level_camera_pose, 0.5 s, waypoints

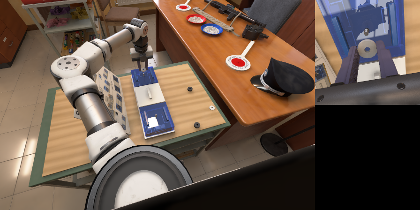R -82 519 610, 0 100 0, 96 0 26, 28. Base. Camera 669, 0 83 56, 100 0 0
R479630402500600500596500526028 B500500500

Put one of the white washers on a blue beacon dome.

R479633404500600500596500526024
